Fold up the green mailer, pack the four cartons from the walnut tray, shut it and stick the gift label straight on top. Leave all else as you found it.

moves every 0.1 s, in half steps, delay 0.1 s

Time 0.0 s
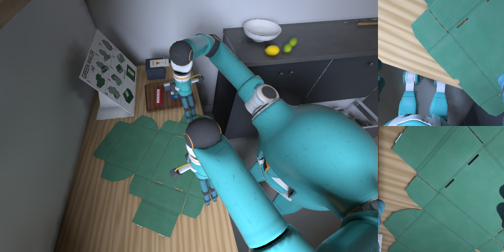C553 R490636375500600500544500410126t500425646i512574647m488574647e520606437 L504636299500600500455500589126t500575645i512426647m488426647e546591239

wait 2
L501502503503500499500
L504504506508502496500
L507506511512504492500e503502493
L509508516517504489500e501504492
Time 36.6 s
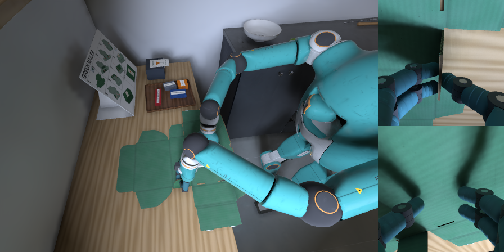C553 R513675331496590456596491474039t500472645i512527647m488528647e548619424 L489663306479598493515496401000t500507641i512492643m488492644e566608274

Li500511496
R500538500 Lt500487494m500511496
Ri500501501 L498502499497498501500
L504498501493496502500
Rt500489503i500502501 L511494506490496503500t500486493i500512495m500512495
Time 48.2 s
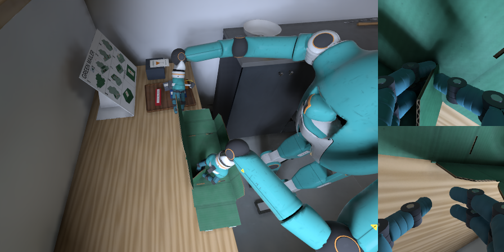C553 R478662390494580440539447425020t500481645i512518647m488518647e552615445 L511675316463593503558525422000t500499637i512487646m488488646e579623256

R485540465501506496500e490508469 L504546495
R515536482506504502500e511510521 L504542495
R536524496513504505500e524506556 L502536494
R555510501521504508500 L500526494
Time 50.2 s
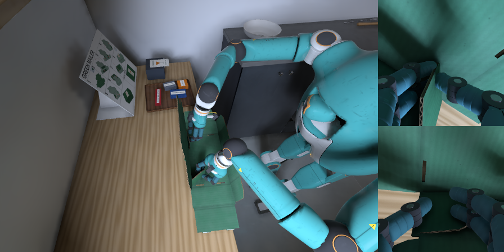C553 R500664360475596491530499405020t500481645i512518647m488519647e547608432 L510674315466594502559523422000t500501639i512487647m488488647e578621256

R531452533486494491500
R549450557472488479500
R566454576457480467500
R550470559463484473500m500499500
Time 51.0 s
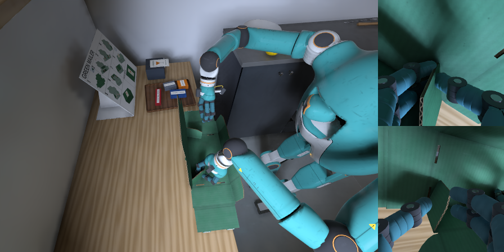C553 R512653373496593463538467413020t500481645i512518647m488518647e556606457 L511674315466594502559523422000t500500639i512487647m488488647e578622256

hold
R500500500
R502500501
hold
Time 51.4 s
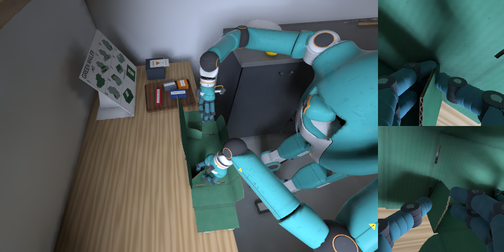C553 R513653373496593463538467413020t500481645i512518647m488518647e556606457 L511674315466594502559523422000t500500639i512487647m488488647e578622256

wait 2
L501512498
L501518498
L501524498
L501530498
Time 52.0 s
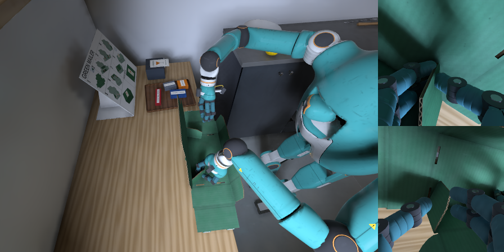C553 R513653374496593463538467413020t500481645i512518647m488518647e556606457 L510674315465594502558523422000t500500639i512487647m488488647e578622256

L501534498
L501538496t500492497i500520491
L504538495
L504538495
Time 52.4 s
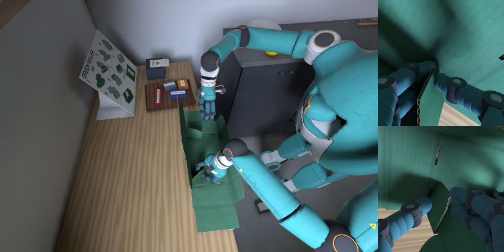C553 R513653374496593463537467413020t500481645i512518647m488518647e556606457 L510675316464593503558525422000t500499638i512486647m488488646e578622256

hold
hold
L504538495
L504540495
L504542495
L504544495
R496500500
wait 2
R543502546496500499500
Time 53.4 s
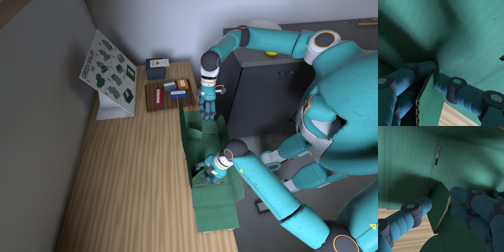C553 R513653374496593463538467413020t500481645i512518647m488518647e556606457 L510675316464593503558525422000t500499638i512486647m488488646e578623256

R589504589492502499500 L504546495
R602508593490504498500
R591516566490504498500e591464589
R577542533493504497500
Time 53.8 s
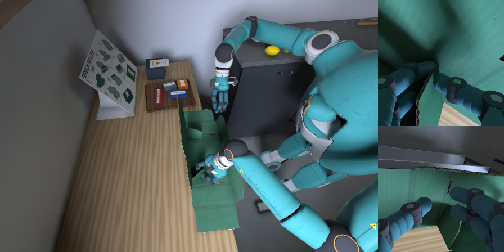C553 R535655392494590457535461415020t500481645i512518647m488518647e575601479 L510675316463593503558525423000t500499637i512486647m488488646e578623256

R564570511495502496500
R537586497
R506586489
R476556489503500499500
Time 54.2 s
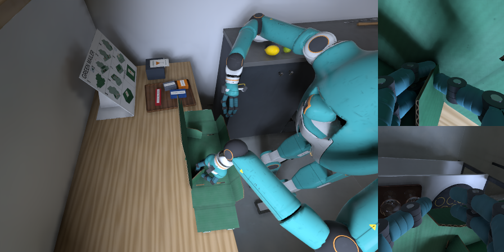C553 R542670391495589455534459415020t500481645i512518647m488518647e579606482 L510675316463593503558525423000t500499637i512486647m488488646e578623256

R455524496504500500500
R437498498506500500500
R432488494506500500500
R433484484508500501500
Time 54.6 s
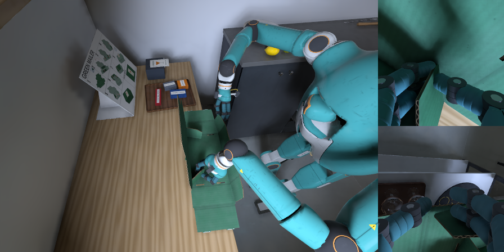C553 R531672390496591459534463414020t500481645i512518647m488518647e573610477 L510675316463593503558525423000t500499637i512486647m488488646e578623256

R440486471508502501500
R449488460509506499500
R459490450511508498500m500500499
R472490445516508497500e448496434
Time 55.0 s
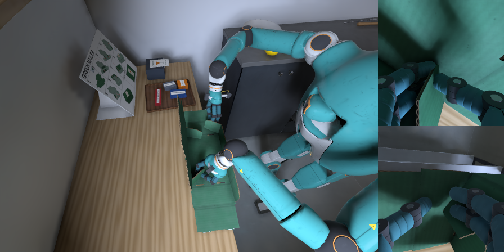C553 R521669382495594465531469410020t500481645i512518647m488517647e563612466 L510675316463593503558525423000t500499637i512486647m488488646e578623256

R483492442520506497500
R494496440522504493500
R505504440522504491500
R514506445519502494500
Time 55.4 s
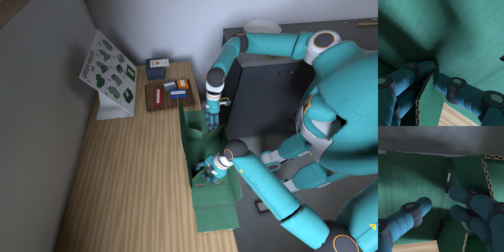C553 R520668370498598480527482405019t500481645i512517646m488518646e553611449 L510675316464593503558525422000t500499637i512486647m488488646e578623256

R521508455518500496500
R526510465517500496500
R523508472511500498500i500502500
R507498486509500499500
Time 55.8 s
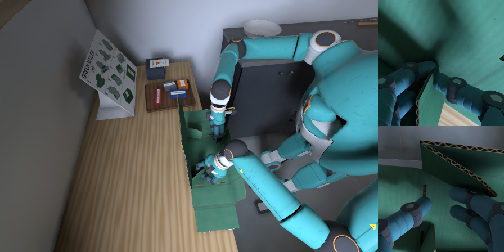C553 R526669363500600492527492404019t500481645i512517646m488518646e549611439 L510675316464593503558525422000t500499637i512486647m488488646e578623256

R492484499i500503500m500501500
R479464516498494499500
R479446535491484501500t500497500i500505500m500503500
R496436569482468502500
